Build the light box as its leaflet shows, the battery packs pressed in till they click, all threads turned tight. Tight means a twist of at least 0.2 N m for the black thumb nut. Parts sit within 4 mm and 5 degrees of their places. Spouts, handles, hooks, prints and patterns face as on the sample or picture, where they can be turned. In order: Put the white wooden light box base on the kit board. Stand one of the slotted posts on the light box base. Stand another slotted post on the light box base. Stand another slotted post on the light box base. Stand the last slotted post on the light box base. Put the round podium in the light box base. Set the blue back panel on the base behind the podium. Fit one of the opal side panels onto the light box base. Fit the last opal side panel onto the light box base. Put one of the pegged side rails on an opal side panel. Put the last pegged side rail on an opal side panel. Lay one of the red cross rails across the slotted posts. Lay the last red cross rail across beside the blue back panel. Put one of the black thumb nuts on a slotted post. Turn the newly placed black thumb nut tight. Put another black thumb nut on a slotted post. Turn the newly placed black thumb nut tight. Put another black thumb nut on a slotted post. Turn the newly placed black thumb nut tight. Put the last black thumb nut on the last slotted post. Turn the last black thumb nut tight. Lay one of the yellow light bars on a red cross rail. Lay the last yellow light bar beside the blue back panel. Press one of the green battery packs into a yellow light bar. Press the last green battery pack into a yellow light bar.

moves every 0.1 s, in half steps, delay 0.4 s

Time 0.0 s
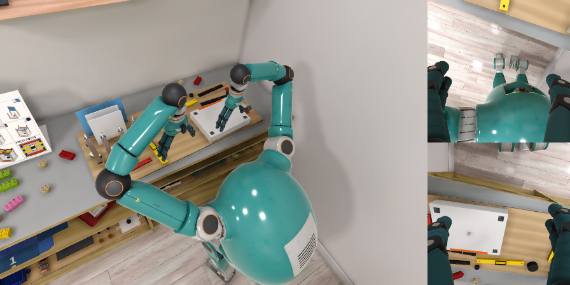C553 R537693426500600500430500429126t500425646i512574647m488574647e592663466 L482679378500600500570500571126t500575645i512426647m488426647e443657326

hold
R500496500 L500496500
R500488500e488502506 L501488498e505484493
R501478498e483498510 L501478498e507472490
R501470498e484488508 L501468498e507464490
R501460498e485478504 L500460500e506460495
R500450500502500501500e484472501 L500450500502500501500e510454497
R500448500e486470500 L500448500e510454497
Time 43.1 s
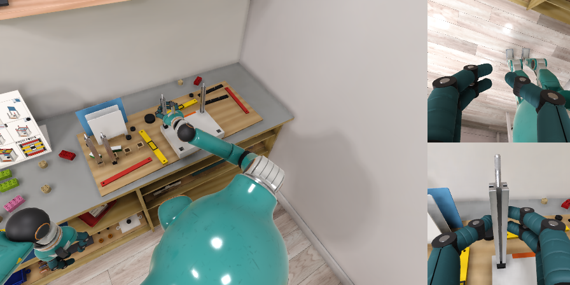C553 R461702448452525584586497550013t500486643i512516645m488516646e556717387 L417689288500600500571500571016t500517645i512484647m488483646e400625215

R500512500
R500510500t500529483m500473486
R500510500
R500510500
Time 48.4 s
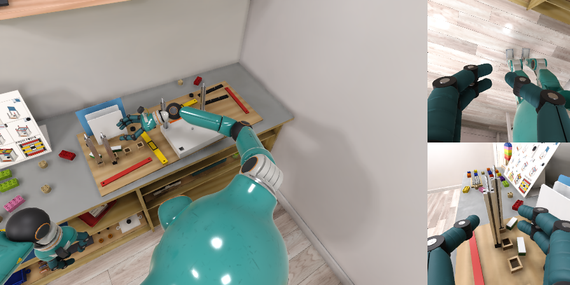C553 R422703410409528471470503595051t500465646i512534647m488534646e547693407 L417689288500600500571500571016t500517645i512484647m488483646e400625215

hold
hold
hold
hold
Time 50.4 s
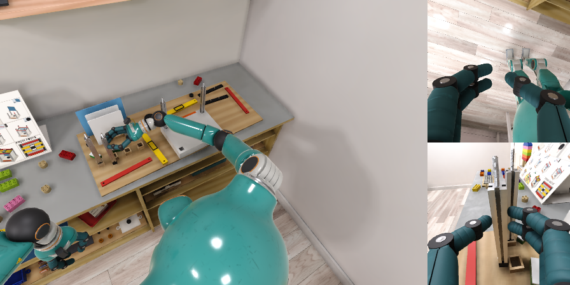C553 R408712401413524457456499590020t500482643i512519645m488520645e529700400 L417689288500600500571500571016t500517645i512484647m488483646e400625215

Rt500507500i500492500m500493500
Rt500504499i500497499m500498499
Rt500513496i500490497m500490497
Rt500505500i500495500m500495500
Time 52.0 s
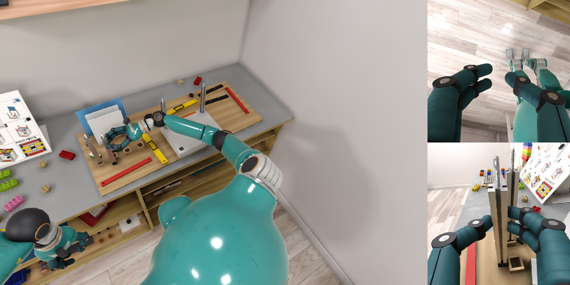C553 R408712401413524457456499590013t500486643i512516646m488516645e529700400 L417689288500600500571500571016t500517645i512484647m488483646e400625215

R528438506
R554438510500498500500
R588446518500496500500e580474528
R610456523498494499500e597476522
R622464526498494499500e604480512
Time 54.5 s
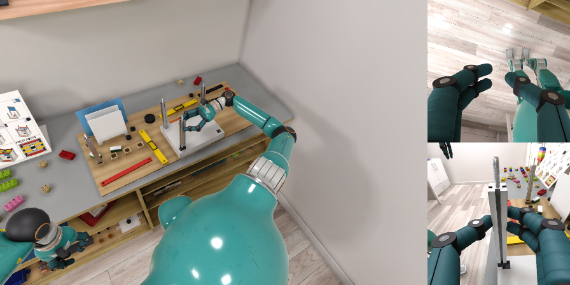C553 R486697416420524446444500583013t500485643i512516646m488516645e589687397 L417689288500600500571500571016t500517645i512484647m488483646e400625215

R495508502
R497510501501502498500
R497510501
R500510500
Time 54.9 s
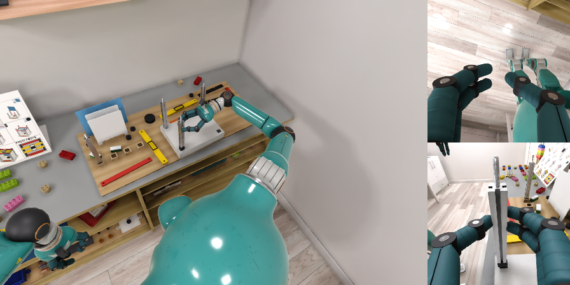C553 R485699417419526447445499583013t500485643i512516646m488516645e588688398 L417689288500600500571500571016t500517645i512484647m488483646e400625215

R500510500
R500512500
R500512500
R500510500
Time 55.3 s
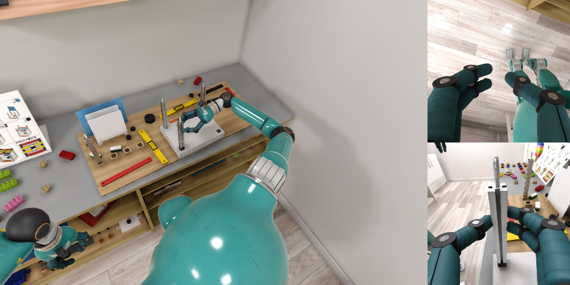C553 R484701417419527448446499584013t500485643i512516646m488516645e588688398 L417689288500600500571500571016t500517645i512484647m488483646e400625215

R500510500
R500512500
R500512500
R501512498
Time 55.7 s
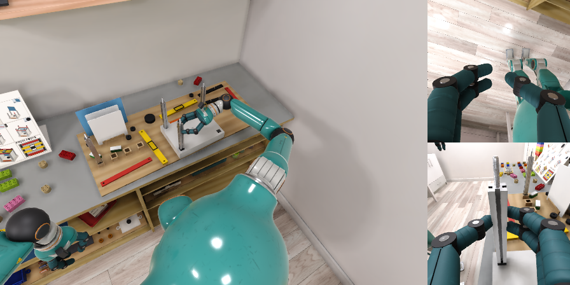C553 R484704417419527448446499584013t500485643i512516646m488516645e587690397 L417689288500600500571500571016t500517645i512484647m488483646e400625215

R501510498
R500506500
hold
hold
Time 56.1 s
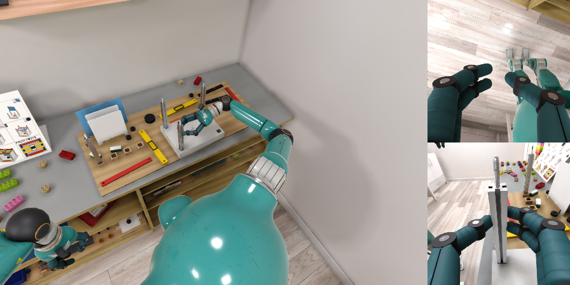C553 R484706417419527448446499584013t500485643i512516646m488516645e587691397 L417689288500600500571500571016t500517645i512484647m488483646e400625215

Rt500521490i500481491m500481492
R502504501t500506498i500494498m500494498
Rt500499500i500501500m500501500
Rt500498500i500502500m500502500
Rt500497500i500503500m500503500
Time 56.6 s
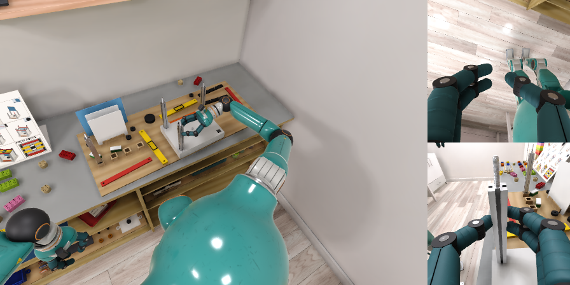C553 R484707417419527448446499584013t500485643i512516646m488516645e587692397 L417689287500600500571500571016t500517645i512484647m488483646e400625215

Rt500496500i500505500m500504500
Rt500494500i500505500m500505500
Rt500495501m500504501
R507498505t500491502i500508501m500508501
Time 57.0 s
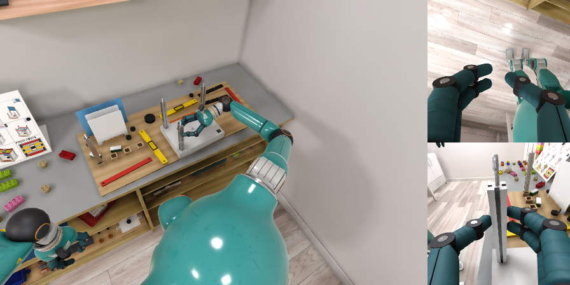C553 R485707417419527448446499584017t500483644i512517646m488518646e587692397 L417689288500600500571500571016t500517645i512484647m488483646e400625215

R519494512t500488502i500512501m500512501
R530490522t500489500
R538488527t500493500
R539490526
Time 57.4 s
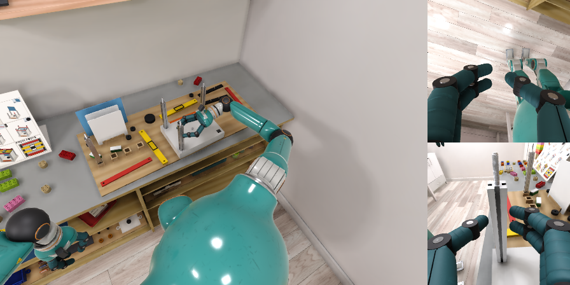C553 R485707417419527448446499584028t500477644i512522646m488522646e587692397 L417689288500600500571500571016t500517645i512484647m488483646e400625215

R531492520
R517494512
R507498505
hold
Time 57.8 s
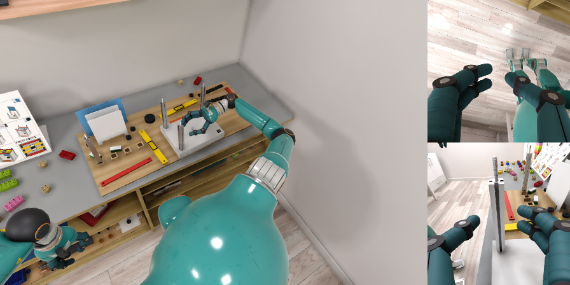C553 R491705422419527448446499584051t500465645i512533647m488533647e588690396 L417689288500600500571500571016t500517645i512484647m488483646e400625215

hold
hold
B499504497
B497510492
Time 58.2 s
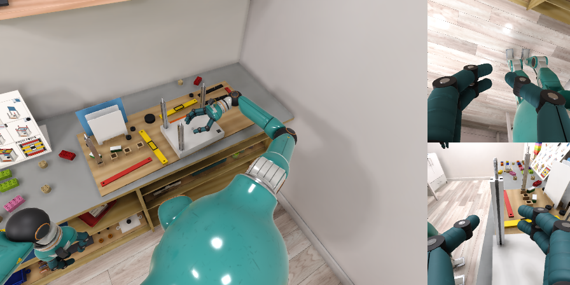C553 R495704424419527448446499584052t500465646i512534647m488534647e590689396 L417689288500600500571500571016t500517645i512484647m488483646e400625215

B494518485
B492525480
B491530476
B490532473
B489533472
B490531474
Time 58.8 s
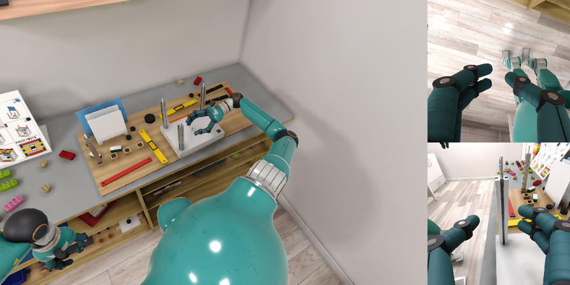C553 R496705421418527450448500585052t500465646i512534647m488534647e590689391 L415689287500600500572500569016t500517645i512484647m488483646e397625214

B491528477
B493523481
B495517486
B497509492
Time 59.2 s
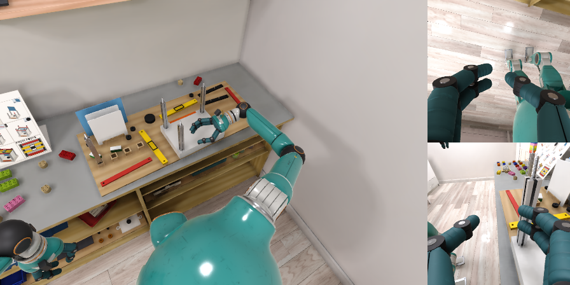C553 R501704410415527455454499589052t500465646i512534647m488534647e593689372 L411689281500600500577500564016t500517645i512484647m488483646e386625210

hold
hold
hold
hold
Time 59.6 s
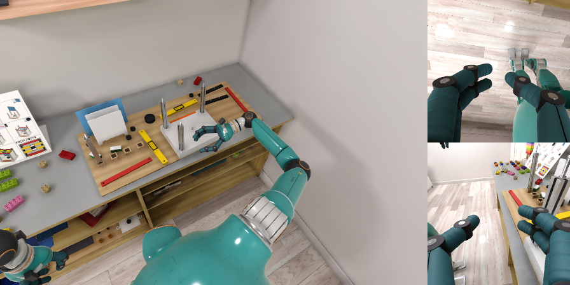C553 R504704399412527462460499592052t500465646i512534647m488534647e594689357 L405689276500600500581499558016t500517645i512484647m488483646e378625207

hold
hold
hold
R483482494
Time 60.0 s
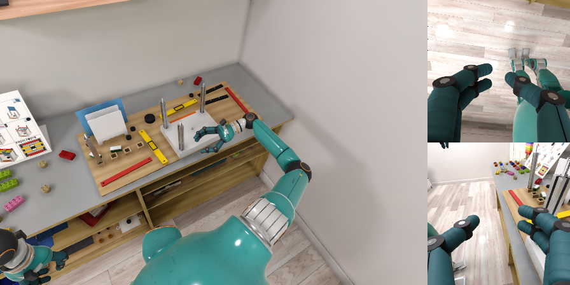C553 R505704399412527462460499592052t500465646i512534647m488534647e594689356 L406689277500600500581500558016t500517645i512484647m488483646e377625207

R465464485500502500500
R439452479500508498500
R422446474500514494500
R405444474499524485500
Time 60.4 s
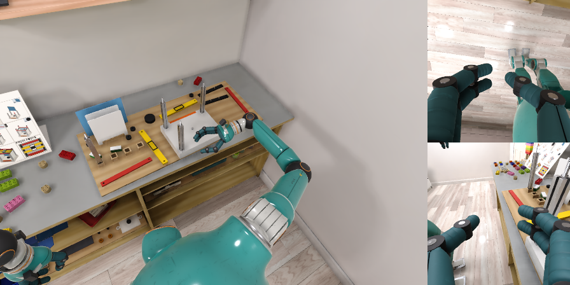C553 R505704398412527462460499592052t500465646i512534647m488534647e594689356 L406689276500600500581500558016t500517645i512484647m488483646e377625207

R398448479497532479500e496426532
R402460486498534477500e488410540
R412474490498534477500e477404542
R417486494499536479500
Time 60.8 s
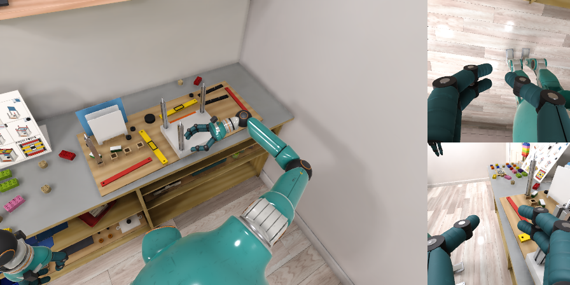C553 R493695394410529466465500594052t500465646i512534647m488534647e594685358 L406689276500600500581500558016t500517645i512484647m488483646e377625207

R427486496502534484500
R433494496503532488500
R435498496504532491500
R433500498506532493500
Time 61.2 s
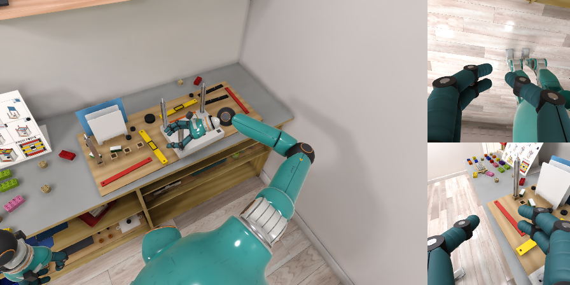C553 R472687391411544487488506599052t500465646i512534647m488534647e591668366 L406689276500600500581500558016t500517645i512484647m488483646e377625208

R430504499509534498500
R428508501509536504500
R422510499510538509500
R412516497513544514500
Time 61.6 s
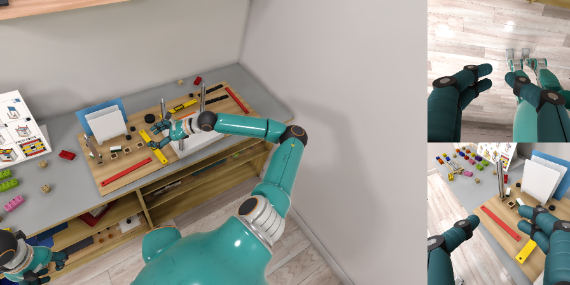C553 R457686391415552509513503599052t500465646i512534647m488534647e580657373 L406689276500600500581500558016t500517645i512484647m488483646e377625207

R401522494516548518500
R393532490515548522500
R388544485513548522500e343596445
R393552482512542519500e355592421
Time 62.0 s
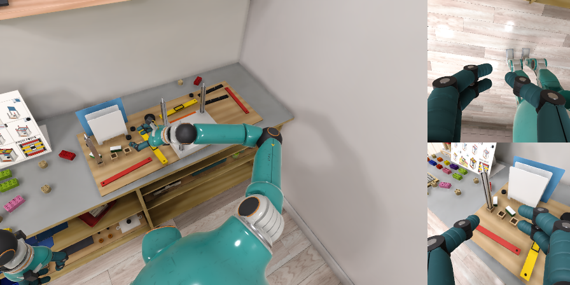C553 R442687391420549534537498593052t500465646i512534647m488534647e561671379 L406689276500600500581500558016t500517645i512484647m488483646e377625207

R404554478510534517500e373592396
R425554479506524510500e406578396
R443550482503516505500e434556409
R459540490e458536436
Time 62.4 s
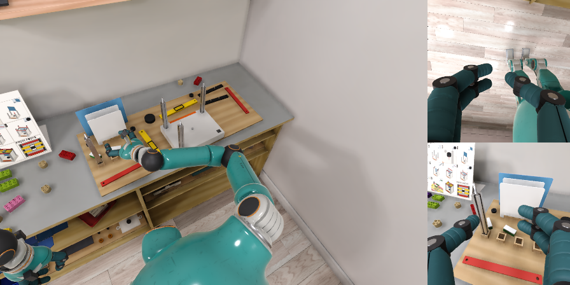C553 R420694390431534564567497574052t500465646i512534647m488534647e529693372 L406689276500600500581500558016t500517645i512484647m488483646e377625207

R475530494e479520460
R488518497e490510481
hold
hold
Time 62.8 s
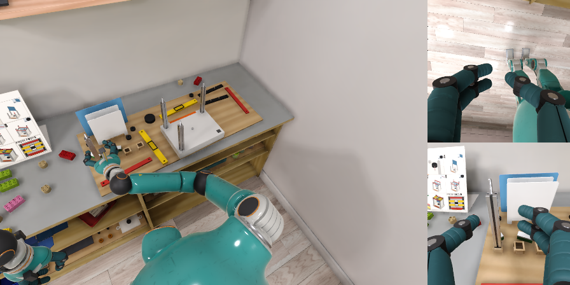C553 R403704386442525577580500560052t500465646i512534647m488534647e508708352 L406689276500600500581500558016t500517645i512484647m488483646e377625207

hold
hold
R500500500
R500502500
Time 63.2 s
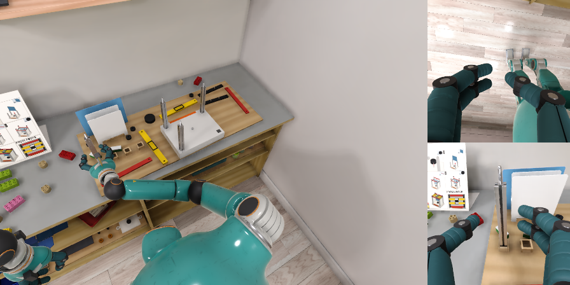C553 R399708385442525578580500560052t500465646i512534647m488534647e505711347 L406689276500600500581500558016t500517645i512484647m488483646e377625207

R500504502
hold
R500502500
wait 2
R492504517502502499500t500505500i500495500m500496500e490502489
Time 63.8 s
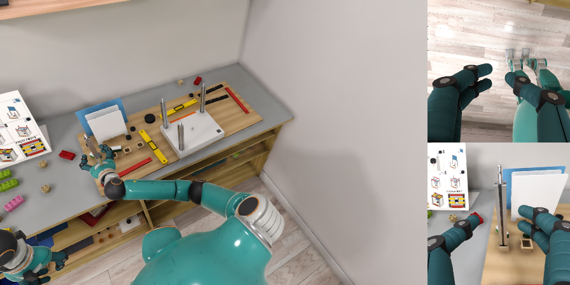C553 R399708385442525578580500560052t500465646i512534647m488534647e505711347 L406689276500600500581500558016t500517645i512484647m488483646e377625207

R484510531502504499500m500495500e482502481
R479514534502504499500t500505500i500494500m500495500
R480512532t500505500i500494500m500495500
R483508529500502500500t500506500i500494500m500494500
R484508525t500504499i500496499m500497499
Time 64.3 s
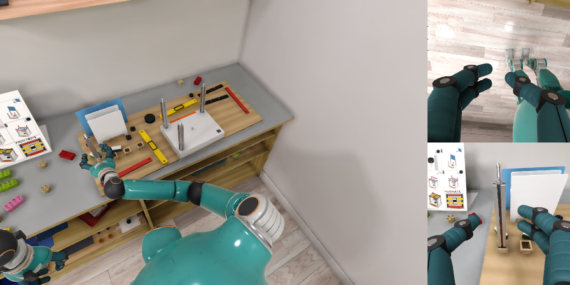C553 R398709388443524579581499559048t500467646i512532647m488533647e504711346 L406689276500600500581500558016t500517645i512484647m488483646e377625207

R485506521t500517494i500487496m500487496
R487506517t500501500i500499500m500498500
R493502511e493498494
hold
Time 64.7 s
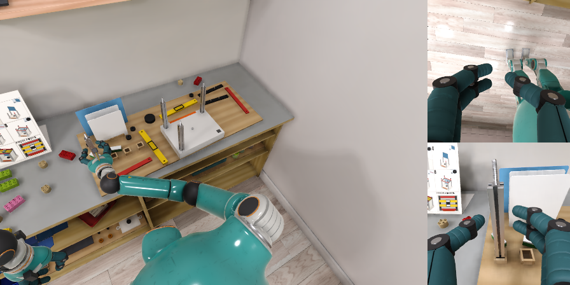C553 R394711394445524580582498557035t500473646i512525647m488526647e500710344 L406689276500600500581500558016t500517645i512484647m488483646e377625207

R500502500
hold
hold
Rt500508500i500492500m500492500
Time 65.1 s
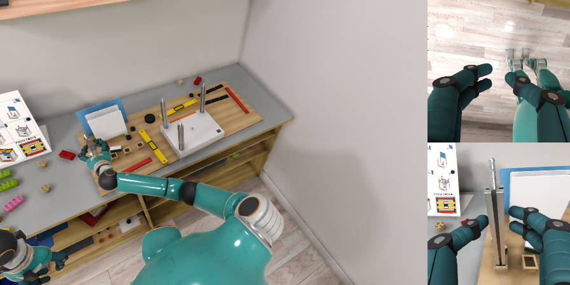C553 R392712397445524580582499557028t500477645i512522646m488523646e498708344 L406689276500600500581500558016t500517645i512484647m488483646e377625207

Rt500504499i500498499m500498499
Rt500514496i500489497m500489497
Rt500505500i500495500m500495500
Rt500503501i500497501m500497501
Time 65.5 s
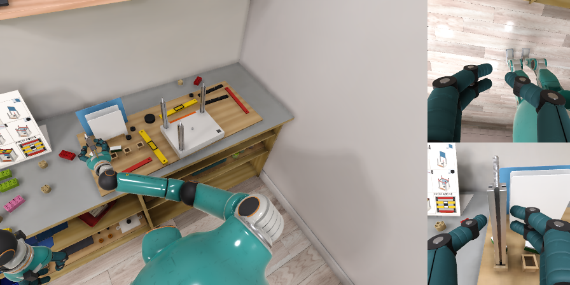C553 R392713397445524580582499557031t500475646i512523647m488523647e498708344 L406689276500600500581500558016t500517645i512484647m488483646e377625207

Rt500506498i500495499m500496499
Rt500520489i500485493m500486493
Rt500531481i500476488m500476488
Rt500531481i500475487m500476488
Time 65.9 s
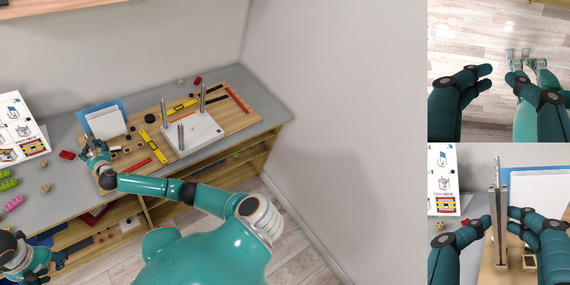C553 R392713397445524580582499557017t500483645i512517646m488517646e498708344 L406689276500600500581500558016t500517645i512484647m488483646e377625207

Rt500531481i500474487m500475488
Ri500474488
hold
Rt500530482
R500490500
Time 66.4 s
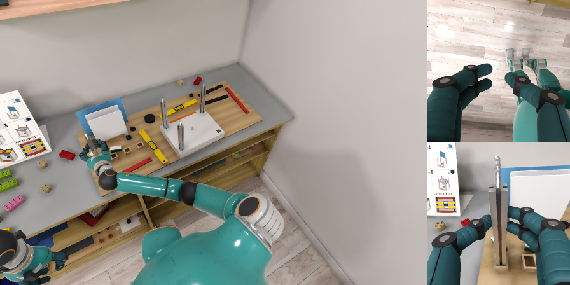C553 R392713397445524580582499557013t500485644i512516646m488516645e498708344 L406689276500600500581500558016t500517645i512484647m488483646e377625207

R500470500
R502442500
R508424502
R525416508e509484529
R553412519e529488540
R582418528e549498545
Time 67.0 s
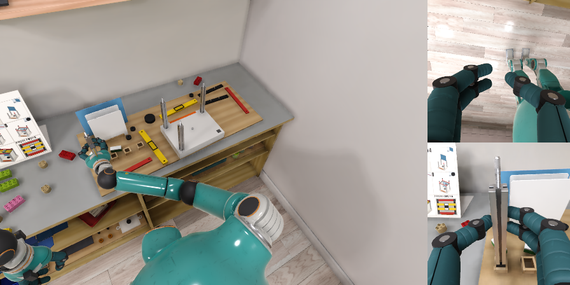C553 R392708397445524580582499557013t500485644i512516646m488516645e497708344 L405689277500600500581500558016t500517645i512484647m488483646e377625207

R599430535e565504545
R608448539e574508543
R613458542500502500500e581508539
R615468543e589508532
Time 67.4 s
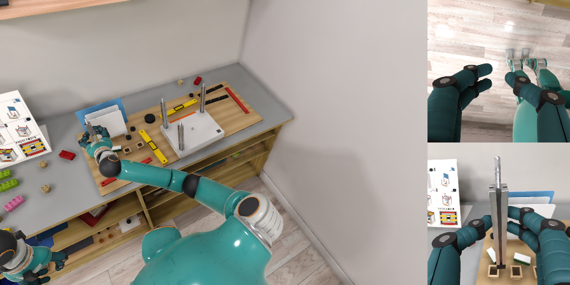C553 R400690400445524580582499557013t500485644i512516646m488516645e500705350 L405689276500600500581500558016t500517645i512484647m488483646e377625207

R617474543e594506527
R617478543e599504523
R619484544e603502517
R619488544500502502500e609498510
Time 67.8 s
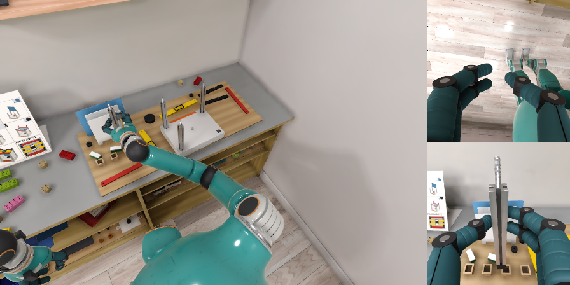C553 R423679408445524580582499557013t500486644i512516646m488516645e515706359 L406689276500600500581499558016t500517645i512484647m488483646e377625207

R619494544e611496503
R619496544e613494495
R619502544e613492485
R621504544e613488477
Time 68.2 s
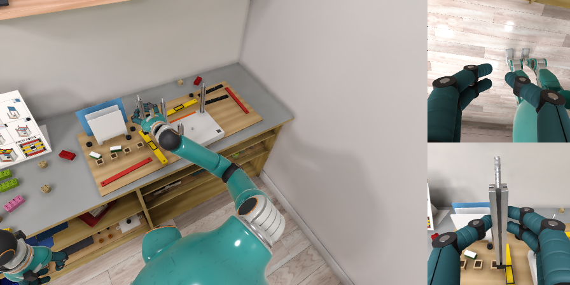C553 R449675417445524580582499557013t500486644i512516646m488516645e536707364 L406689276500600500581499558016t500517645i512484647m488483646e377625207

R621508544500502500500e611484468
R619516542e605484460
R619516542e598482454
R617526543500502500500e591482450
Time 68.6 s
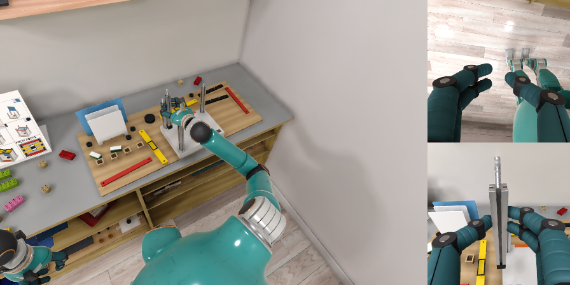C553 R474675426445524580582499557013t500486644i512516646m488516645e561705363 L406689276500600500581499558016t500517645i512484647m488483646e377625207

R617530543
R612540540
R604548536500502500500
R587556530
